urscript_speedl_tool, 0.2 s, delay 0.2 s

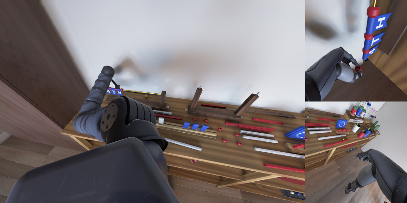R 502 311 -112, 0 100 0, 94 0 34, 96, tips 15 -12 123, 21 106 124, 4 106 125, -13 107 122, -28 104 102. L -392 471 641, -81 59 0, -22 -31 -93, 8, tips 15 -30 124, 16 -61 125, 7 -45 62, -10 -43 56, -22 -42 51. Base. Head 70 46. Camera 1488, 0 72 70, 100 0 0

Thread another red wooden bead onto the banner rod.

speedl(in_tool([0.000, 0.000, 0.000, 0.00, 0.00, 0.00]), a=5) # right
rq_move(0) # right
set_thumb([0.000, 0.000, 0.000]) # right
set_index([0.000, 0.000, 0.000]) # right
set_middle([0.000, 0.000, 0.000]) # right
set_ring([0.000, 0.000, 0.000]) # right
set_little([0.000, 0.000, 0.000]) # right
speedl(in_tool([0.016, -0.034, 0.090, -0.03, -0.09, -0.11]), a=5) # left
rq_move(255) # left
set_thumb([0.000, 0.000, 0.000]) # left
set_index([0.000, 0.000, 0.000]) # left
set_middle([0.000, 0.000, 0.000]) # left
set_ring([0.000, 0.000, 0.000]) # left
set_little([0.000, 0.000, 0.000]) # left
set_base([0.000, 0.000, 0.00])
set_head([0.00, 0.00])
